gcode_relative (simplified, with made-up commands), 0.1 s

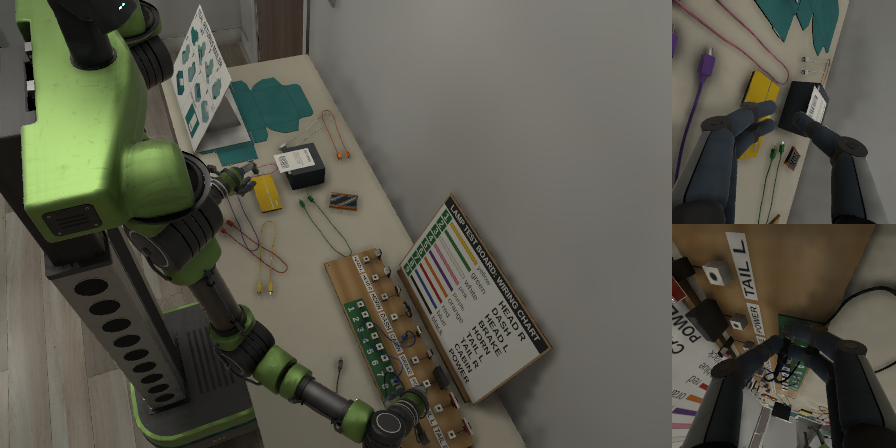R 474 -489 46, 26 40 -88, -94 -9 -32, 6, tips 0 -10 145, 12 17 147, -12 9 144. L 311 254 89, 65 50 -58, 56 21 80, 18, tips 0 18 145, 12 -17 146, -12 -17 146. Base. Camera 107 -749 1252, 27 53 -81, 93 -36 7

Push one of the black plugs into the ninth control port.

T1 G91 G1 X-0.1 Y1.3 Z-0.2 A0.0 B0.0 C0.0 S0.0
